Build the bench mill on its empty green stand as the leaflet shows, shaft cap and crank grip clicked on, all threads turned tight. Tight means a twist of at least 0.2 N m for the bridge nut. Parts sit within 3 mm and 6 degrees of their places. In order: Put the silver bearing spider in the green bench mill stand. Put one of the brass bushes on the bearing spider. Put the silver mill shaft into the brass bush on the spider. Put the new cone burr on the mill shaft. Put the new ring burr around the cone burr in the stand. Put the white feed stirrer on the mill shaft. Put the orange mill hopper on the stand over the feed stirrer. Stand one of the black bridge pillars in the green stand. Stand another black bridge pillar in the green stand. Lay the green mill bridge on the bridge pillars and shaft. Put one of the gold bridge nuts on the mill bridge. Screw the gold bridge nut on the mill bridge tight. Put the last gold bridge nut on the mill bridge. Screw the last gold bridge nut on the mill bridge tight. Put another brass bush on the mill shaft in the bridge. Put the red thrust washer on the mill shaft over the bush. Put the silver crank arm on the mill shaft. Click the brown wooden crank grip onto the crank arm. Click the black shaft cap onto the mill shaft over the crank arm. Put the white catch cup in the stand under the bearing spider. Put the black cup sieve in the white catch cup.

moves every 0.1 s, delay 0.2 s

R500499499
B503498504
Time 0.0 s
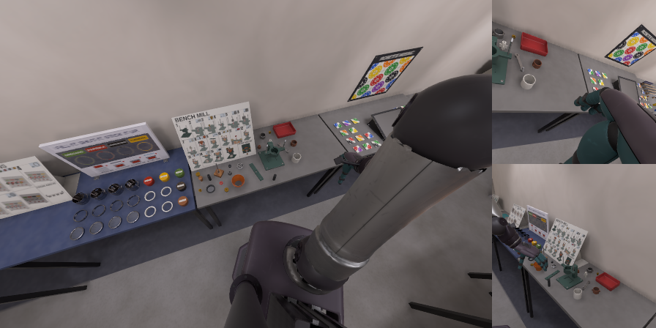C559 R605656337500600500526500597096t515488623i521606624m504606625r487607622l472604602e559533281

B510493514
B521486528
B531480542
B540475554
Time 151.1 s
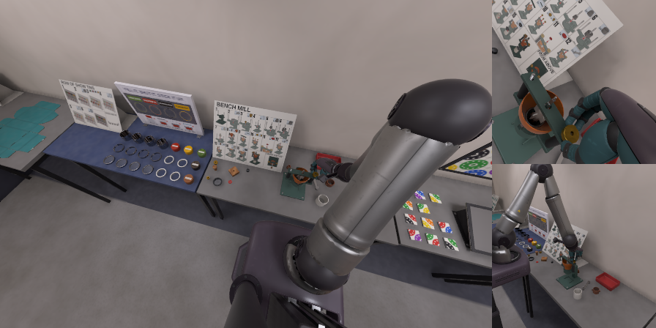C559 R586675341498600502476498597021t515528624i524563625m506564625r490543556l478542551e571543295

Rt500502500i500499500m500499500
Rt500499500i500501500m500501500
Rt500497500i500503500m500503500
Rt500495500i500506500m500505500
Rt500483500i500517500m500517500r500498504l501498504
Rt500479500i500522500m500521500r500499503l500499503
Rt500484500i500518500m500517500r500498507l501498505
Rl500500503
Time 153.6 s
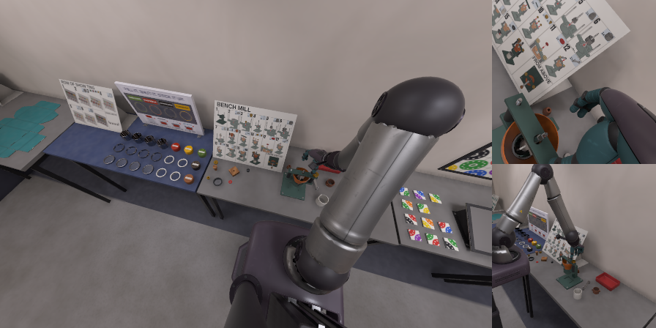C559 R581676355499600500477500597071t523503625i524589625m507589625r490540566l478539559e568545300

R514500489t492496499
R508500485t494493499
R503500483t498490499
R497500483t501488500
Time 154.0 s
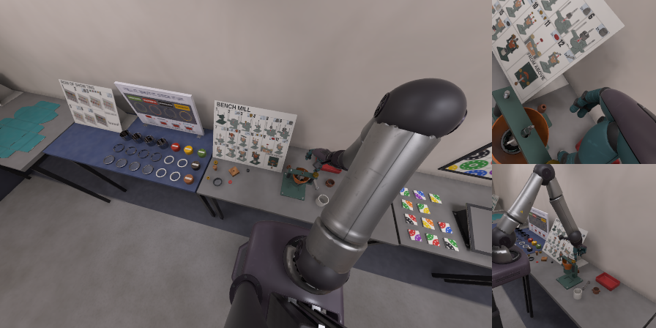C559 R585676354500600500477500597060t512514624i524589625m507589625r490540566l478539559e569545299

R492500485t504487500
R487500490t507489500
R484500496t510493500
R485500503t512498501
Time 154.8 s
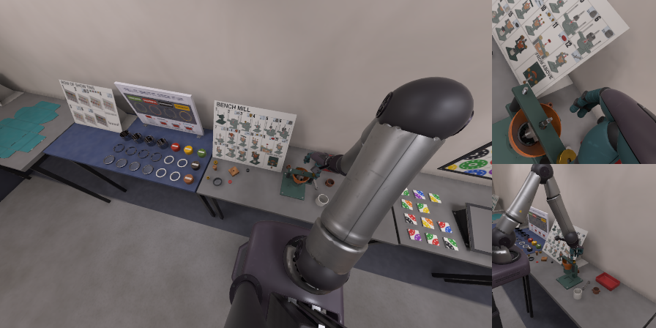C559 R581676351500600500476500597079t519496624i524589625m507589625r490540566l478539559e568544299

R509499510t497508501
R513500505t496507500
R516500500t494505500
R516500494t492502500
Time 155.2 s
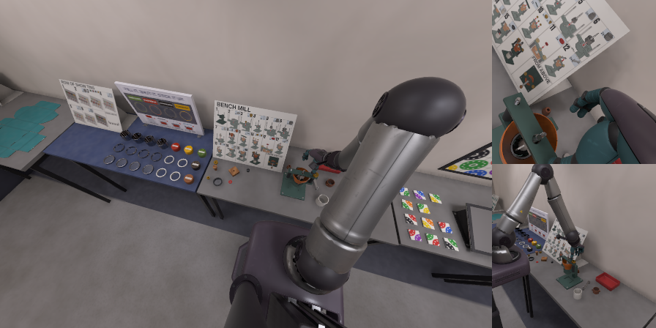C559 R581676355499600500476500597071t524503624i524589625m507589625r490540566l478539559e568545299

R514500489t490498500
R510500485t488493500
R506501482t488488499
R500501482t492483499
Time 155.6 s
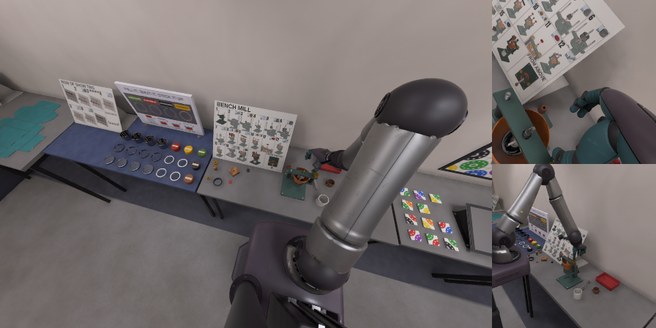C559 R585676355499600500477500597058t521516624i524589625m507589625r490540566l478539559e570545299

R494501483t497480499
R488501489t503481500
R484500495t507487500
R485500502t510494500
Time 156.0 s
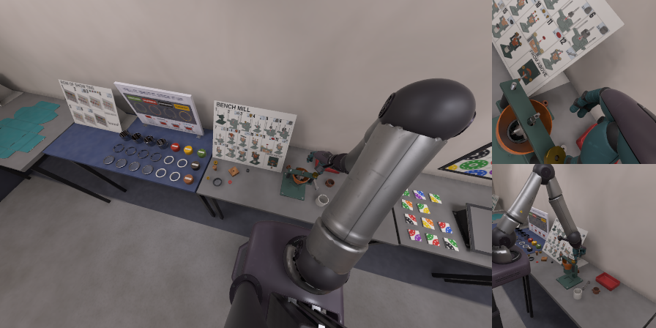C559 R585676350500600500476500597066t504508623i524589625m507589625r490540566l478539559e569544298

R487500507t512499501
R492500511t511504501
R496499514t508508501
R503499514t503510501
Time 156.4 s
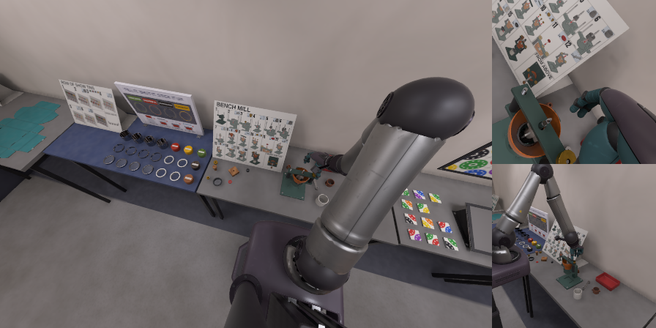C559 R581676351500600500476500597082t514492623i524589625m507589625r490540566l478539559e568544299

R509499511t498510501
R514499506t495509501
R517499501t494508500
R517500495t492504500
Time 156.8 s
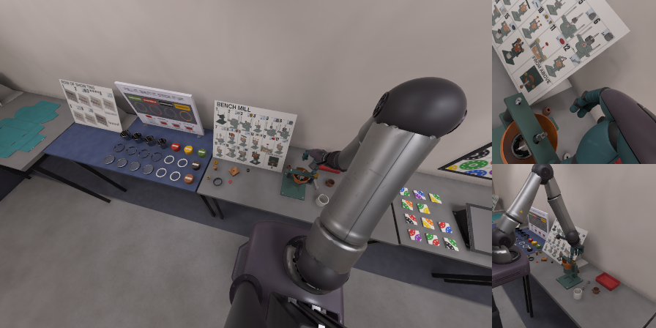C559 R581676355499600500476500597075t524500624i524589625m507589625r490540566l478539559e568545299

R514500489t490499500
R510500485t488494500
R505501482t488489500
R500501482t491484500
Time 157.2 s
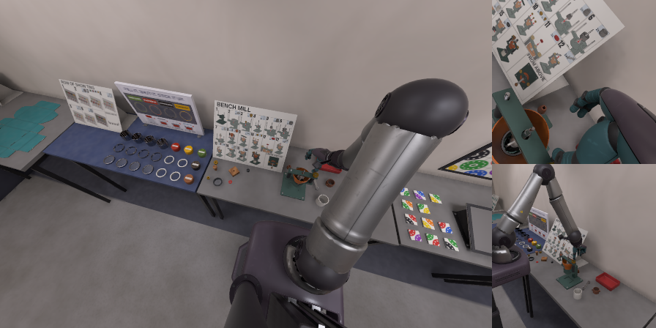C559 R585676355499600500477500597059t522515624i524589625m507589625r490540566l478539559e570545299

R493501483t497481499
R488501488t503482499
R485501494t507487499
R485500502t510494500
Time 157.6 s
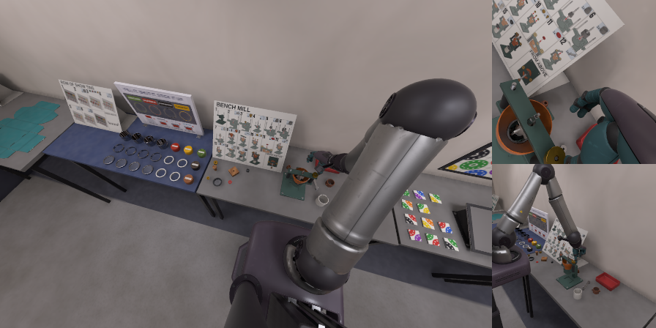C559 R585676350500600500476500597066t504508624i524589625m507589625r490540566l478539559e570544297

R487500508t512500501
R491499512t512505502
R496499515t509509502
R503499514t503511501
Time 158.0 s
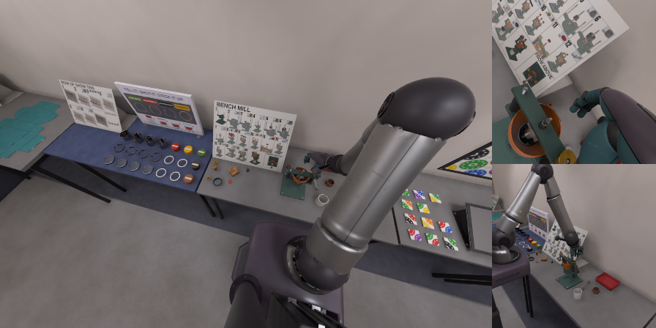C559 R582676350500600500476500597082t511493622i524589625m507589625r490540566l478539559e568544298

R510500511t498511500
R514500505t496509500
R517499500t494506500
R516499494t492502500
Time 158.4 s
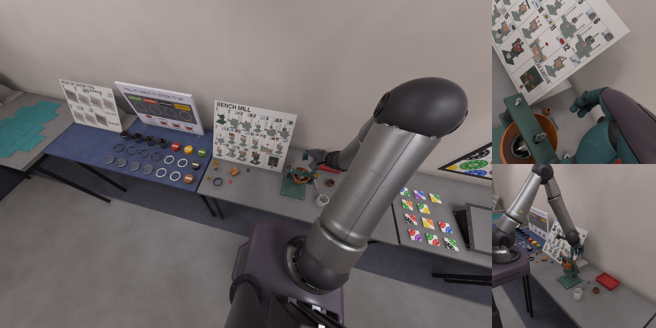C559 R581676355499600500476500597071t524504624i524589625m507589625r490540566l478539559e569545300

R514500489t490499500
R510500485t489495500
R505501482t490490500
R499501482t493486500
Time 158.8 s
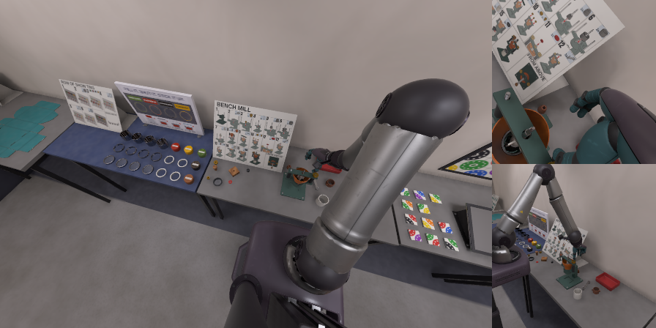C559 R585676355499600500477500597059t521515624i524589625m507589625r490540566l478539559e570545299

R494501484t498482500
R493501488t503482500
Rt507485500
Rt510492501
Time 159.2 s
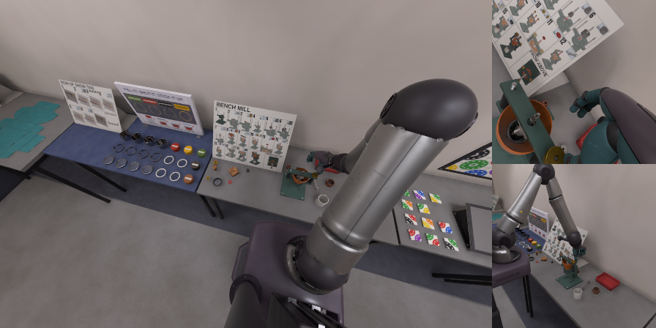C559 R585676350500600500476500597067t504508623i524589625m507589625r490540566l478539559e570544297

Rt511498501
Rt508502501
Rt504506501
R497499499t502508501
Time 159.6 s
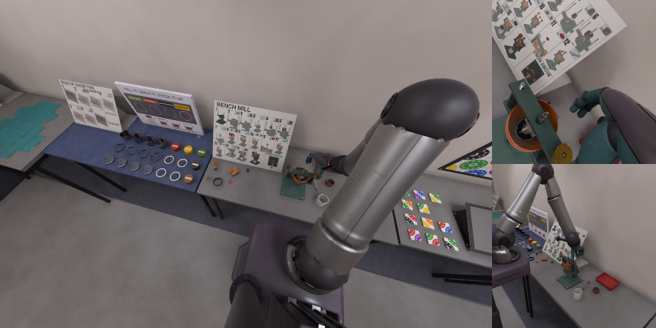C559 R584676349500600500476500597079t513496623i524589625m507589625r490540566l478539559e570544297

R491499499t501509501
R487499502t501510501
R485499507t502511501
R488499512t502512501
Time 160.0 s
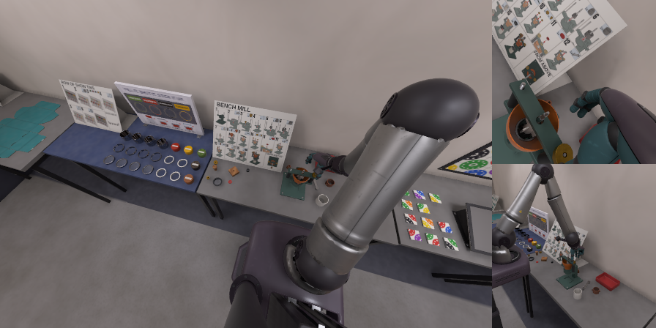C559 R584676349500600500476500597077t515498624i524589625m507589625r490540566l478539559e569544297

R494499516t500512500
R502499516t498511500
R509500513t497506500
R513499508t497501500
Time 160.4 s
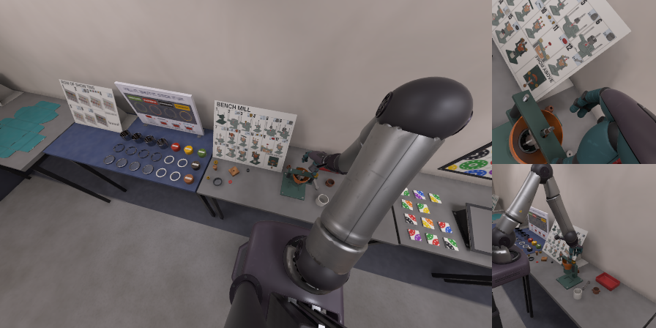C559 R580676352500600500476500597068t519506625i524589625m507589625r490540566l478539559e568544298

R515499502t498496500
R515499497t499493500
R514500491t499493500
R512500485t499491500
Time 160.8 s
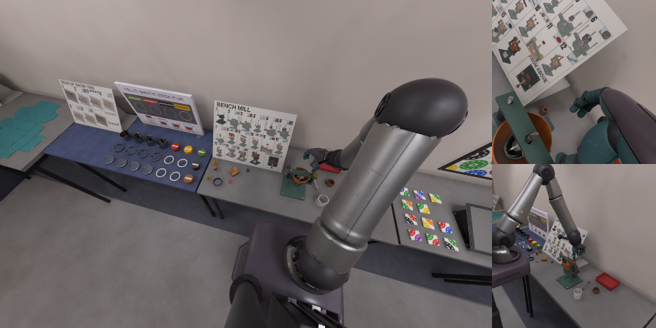C559 R583676356500600500476500597063t516511624i524589625m507589625r490540566l478539559e569545299

R510500480t496488500
R505500476t496483499
R497501473t497477499
R493501474499498500500t501498500i500488500m500488500
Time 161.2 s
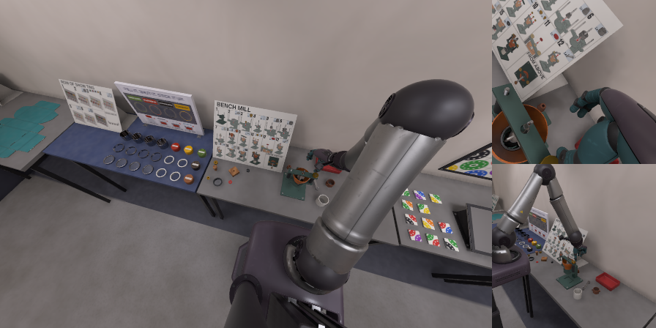C559 R586675353500600500476500597055t516519625i524589625m507589625r490540566l478539559e571545298

R493502478499496500500t505497501
R496502481499492500500t509494502i500488500m500488500
R497502484499488500500t510492503i500499500m500499500
R498503484499485501500t510496502i499496499m499496498r500500498l501501498
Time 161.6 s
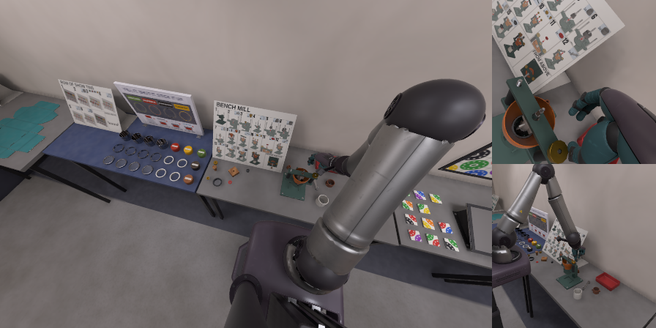C559 R586675347500600501474500597032t505533621i524580625m507580626r490540566l478539559e570543295

R498504483499483501500t506483505i500496500m500496500r500499500l501500500
R499504484499484501500t510477506r500500501l500500501
R499504486499487501500t512471507m500498501r500500501
R499505487499491501500t511487507i500495500m500495500
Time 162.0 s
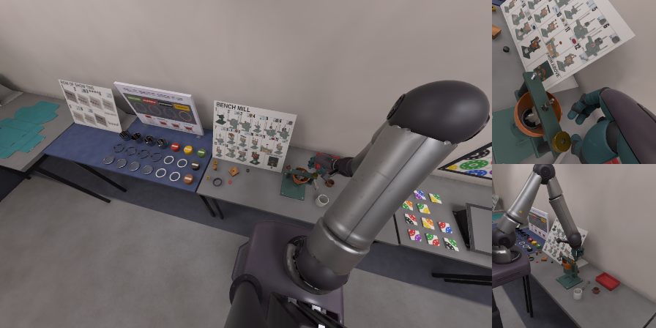C559 R586675345500600501460499591017t506542618i524574625m506574624r490540565l479539558e572544296

Rt510489506i500495500m500495500
Rt510490506i500495500m500495500
Rt510490506i500495500m500495500
Rt510490506i500495500m500495500
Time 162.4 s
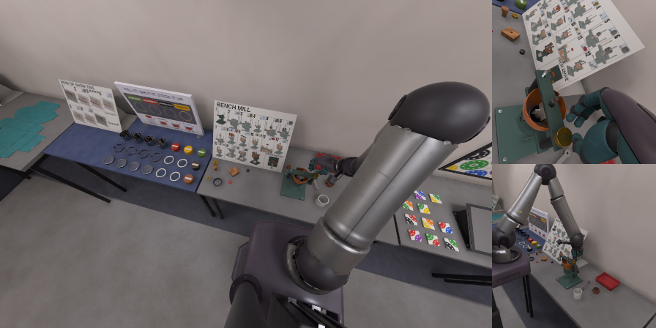C559 R586675343500600501448499586010t505545619i524569625m506569625r490540566l478539560e573545296

Rt510490506i500495500m500495500
Rt510491506i500495500m500495500
Rt510492506i500499500m500495500
Rm500495500
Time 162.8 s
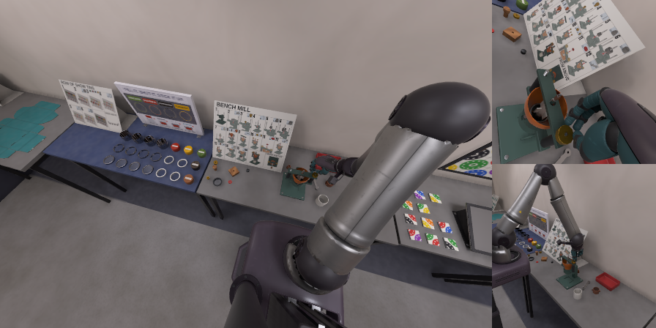C559 R587675343500600501448499586001t505548619i524563626m506563625r490540566l478539560e573545296

Rt510494505m500494500
Rt511495504m500493499
Rt511496503i499495499m500495498
Rt512507498i498489497m499490495r500500497l501500498
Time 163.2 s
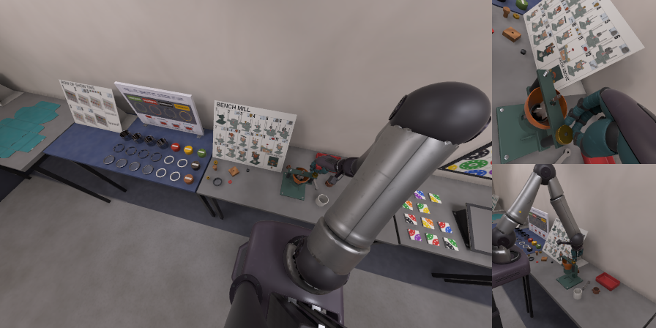C559 R587675343500600501448499586000t504549620i524564626m507559627r490540566l478539560e573545296

Rt513518491i497484494m498485491
Rt514522489i497483493m498483490r500500497l501500497
Rt514522489i497483493r500500497l501500497
Rr500500497
Rr500500497l500500498
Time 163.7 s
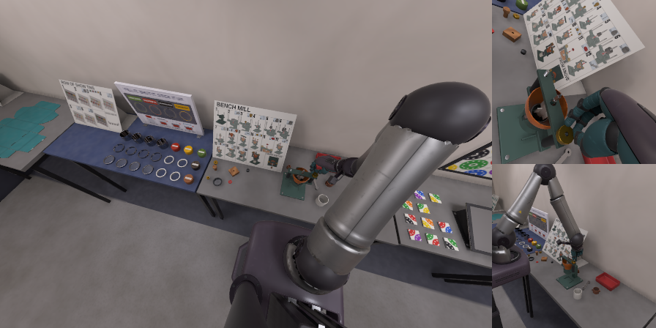C559 R586675343500600501449499586000t504550619i524561625m504558626r490540564l479539558e573545296

Rr500500497l500500498
Rl500501498
R498504495r500501497l500501498
R499502497l500501498
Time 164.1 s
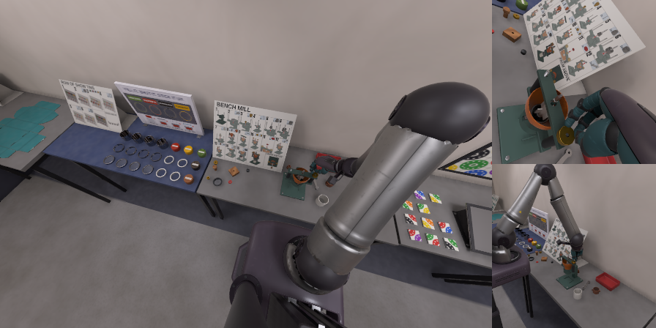C559 R586675343500600501449499586000t503551619i524560625m502558626r490540559l479539554e574545296

R500500498
R500496499r500501499l500501499
R501491499
R502484498t512517491i498487495r499501499l500501499
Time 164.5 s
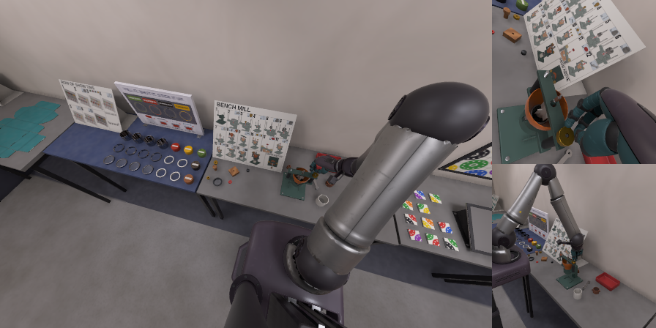C559 R586675343499600501448499586000t506554618i523558624m502559626r490541557l479540552e574545296

R502482497t510515492i499492497m503483491r499501499
R500485498r499502499
Rt509516491m501482491
Rt504489506i502507505m498492499r500498510l501497509
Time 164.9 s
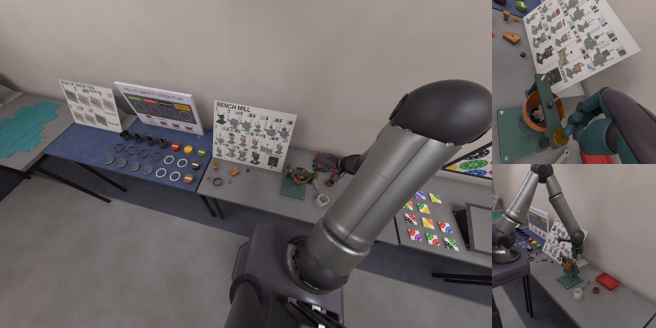C559 R587670343499600500448500586000t510555619i522547620m506559626r490542556l478542551e571543295

Rm497491499
Ri501505504
Ri501499502
Rt502494502i500499501m500496498
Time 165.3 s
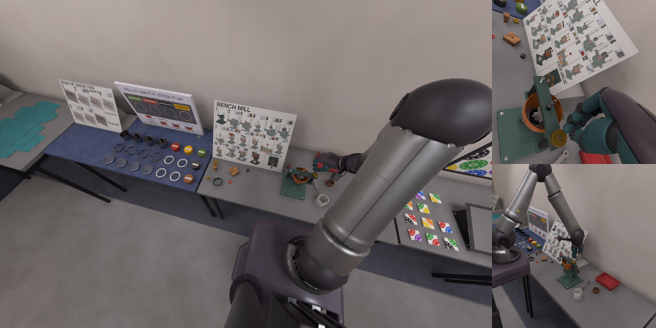C559 R586669343499600500448500586000t513547623i524553625m507556628r490540565l479538559e570542293

Rt501489501i501507501m500507499
Rt501483500i500516500m500516499
Rt501481499i500516499m499515499
Ri500514498m500512499
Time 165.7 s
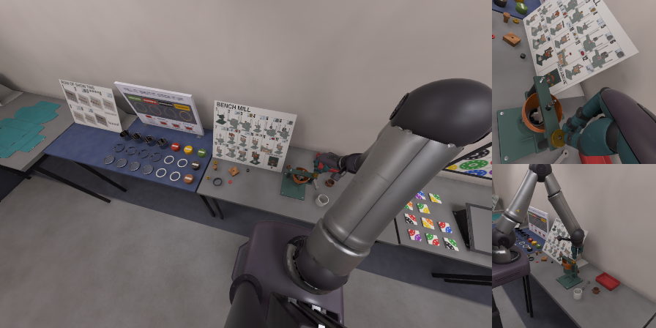C559 R586669343499600500448500586003t515538625i524554627m507557626r490540566l479539560e570542293

hold
Ri500505500m500503500
hold
hold
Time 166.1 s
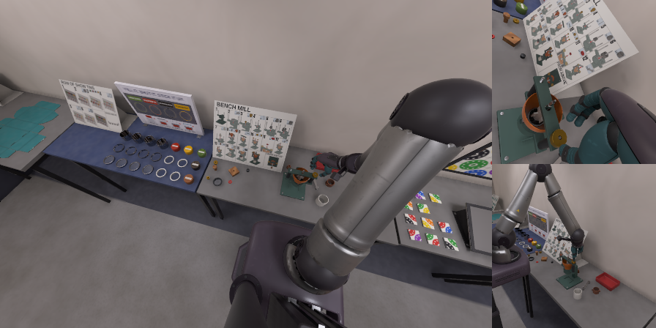C559 R586669343499600500448500586035t515522624i524572626m507572625r490540566l479539560e570542293

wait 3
R500500499500504500500
R500500498500508500500
R500499498500513500500
R500499498500517500500
R500499498500520499500
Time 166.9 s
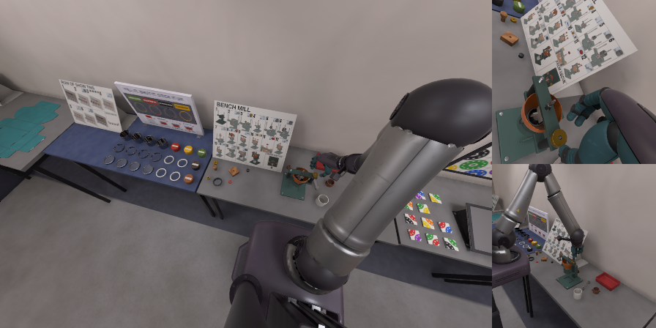C559 R586669343499600500453500588036t515521624i524572626m506572625r490540566l479539560e570541293

R499500497500522499500
R499499497500522500500
R499500497500521500500
R500500497500518500500
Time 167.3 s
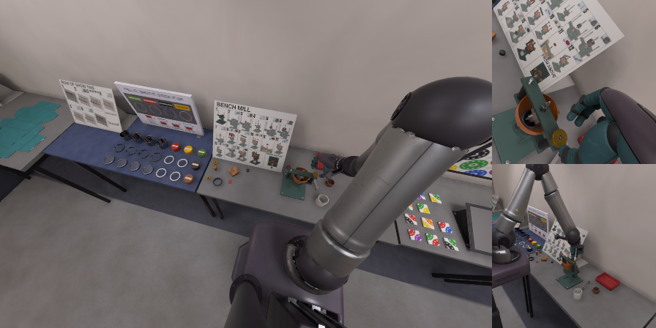C559 R587669343500600500474500596036t515521624i524572626m506572625r490540566l479539560e567539290

R500501497500514500500
R500507498500509500500
R500513498
R500518499
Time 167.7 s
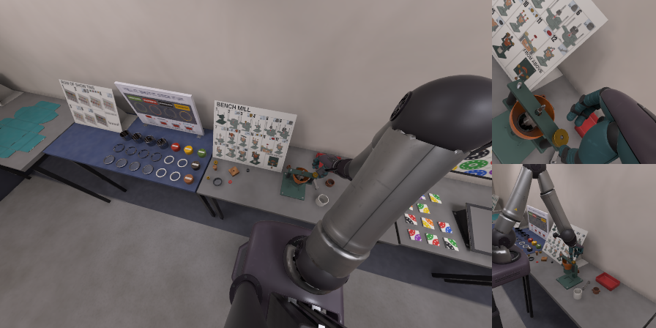C559 R586669342500600500492500600036t515521624i524572626m506572625r490540566l479539560e566538289

R501518499
R501513499
hold
hold
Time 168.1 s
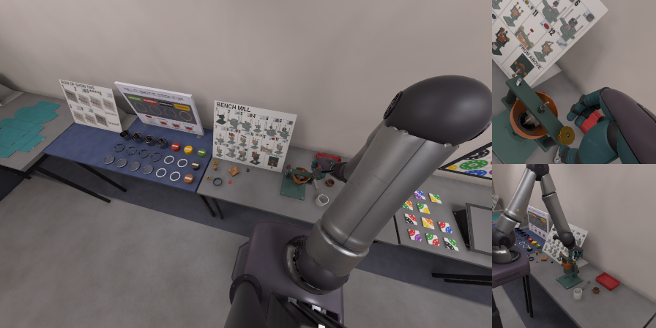C559 R586674342499600500496500600036t515521624i524572626m506572625r490540566l479539560e567541294

Rt500505500i500494500m500495500
hold
Rt500505500i500494500m500495500
Rt500504500i500494500m500495500
